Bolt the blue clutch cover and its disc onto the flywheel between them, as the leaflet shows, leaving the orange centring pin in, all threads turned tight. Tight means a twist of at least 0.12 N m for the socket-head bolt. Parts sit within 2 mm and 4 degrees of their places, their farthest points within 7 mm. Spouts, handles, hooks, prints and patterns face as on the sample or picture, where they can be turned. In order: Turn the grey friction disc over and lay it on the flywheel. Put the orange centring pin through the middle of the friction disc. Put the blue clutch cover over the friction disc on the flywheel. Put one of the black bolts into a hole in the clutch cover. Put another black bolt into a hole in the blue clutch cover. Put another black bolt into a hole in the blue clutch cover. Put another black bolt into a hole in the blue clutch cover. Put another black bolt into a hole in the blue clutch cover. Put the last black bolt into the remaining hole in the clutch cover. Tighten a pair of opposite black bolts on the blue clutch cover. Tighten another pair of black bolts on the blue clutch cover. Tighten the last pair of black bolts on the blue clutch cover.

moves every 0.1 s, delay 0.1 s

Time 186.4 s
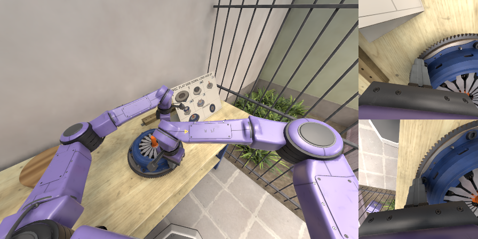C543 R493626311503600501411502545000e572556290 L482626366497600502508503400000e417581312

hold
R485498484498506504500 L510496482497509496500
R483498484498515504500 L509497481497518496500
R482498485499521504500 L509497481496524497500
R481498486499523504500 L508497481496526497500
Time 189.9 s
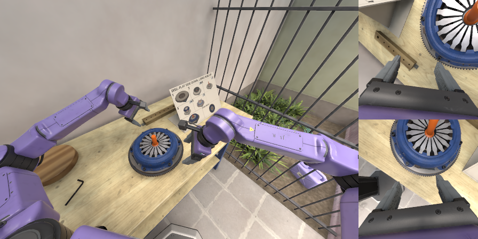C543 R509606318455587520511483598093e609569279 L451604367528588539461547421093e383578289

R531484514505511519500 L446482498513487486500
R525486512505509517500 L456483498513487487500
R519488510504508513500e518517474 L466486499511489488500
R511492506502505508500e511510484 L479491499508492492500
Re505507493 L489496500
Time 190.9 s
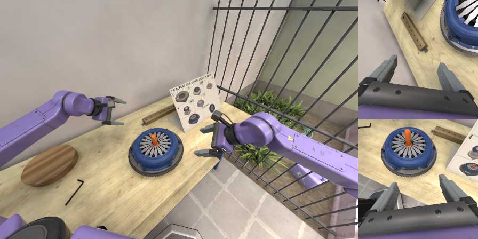C543 R521599324438571534530482593094e624578262 L430596366534570562490569428094e370573261

hold
hold
hold
hold
hold
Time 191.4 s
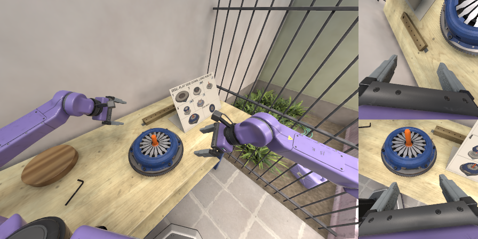C543 R521599324438571534530482594094e624578262 L430596366534571562490568428094e370573261

hold
hold
hold
hold
hold
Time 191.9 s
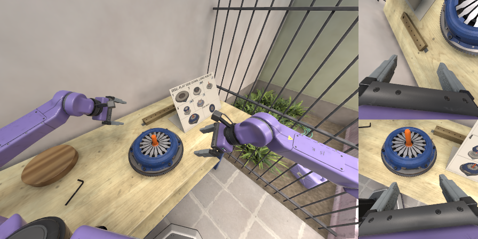C543 R521599324438571534530482594094e624578262 L430596366534571562490568428094e370573261

done
